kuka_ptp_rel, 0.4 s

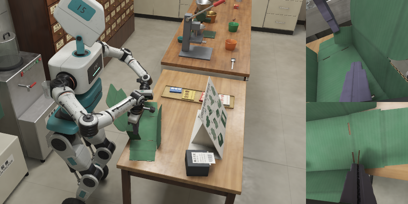R joints 83 44 -87 108 92 -85 -111, 415 -142 884, -7 14 -99, -8 -99 -14, 2. L joints 29 57 -55 110 121 -45 -91, 372 57 856, 1 -92 -40, -97 8 -21, 0. Torso joints 342. Base. Camera 795 -1432 2033, -18 80 -58, 97 23 2

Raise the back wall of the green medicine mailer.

R: PTP_REL {A1 2.68, A2 -0.18, A3 1.10, A4 -4.06, A5 1.62, A6 -1.70, A7 2.32}
R: GRIP(0.0)
L: PTP_REL {A1 4.52, A2 -2.95, A3 -1.70, A4 -5.24, A5 1.42, A6 -5.92, A7 8.00}
L: GRIP(0.2)
SET_torso({t1 1.1})
